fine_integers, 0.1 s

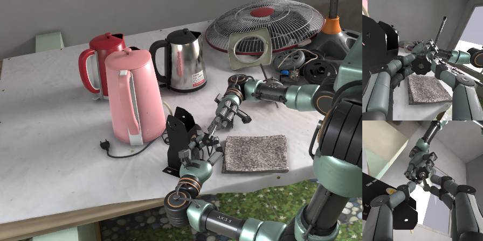R 512 -67 165, -17 99 5, -59 -14 80, 25, tips 0 -21 145, 12 22 147, -12 20 147. L 497 4 166, 18 -98 13, -95 -14 28, 24, tips 0 20 145, 12 -22 147, -12 -21 146. Camera -48 902 1004, 47 -66 -58, -85 -52 -9
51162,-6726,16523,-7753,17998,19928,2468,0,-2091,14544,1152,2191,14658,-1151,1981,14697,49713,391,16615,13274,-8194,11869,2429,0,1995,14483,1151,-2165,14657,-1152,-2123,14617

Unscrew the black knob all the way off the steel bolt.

51027,-6915,16658,-7781,18747,19429,2507,0,-2133,14530,1151,2226,14667,-1152,1941,14701,49722,374,16638,13266,-8191,11873,955,0,-812,13082,1151,326,13665,-1151,122,13756
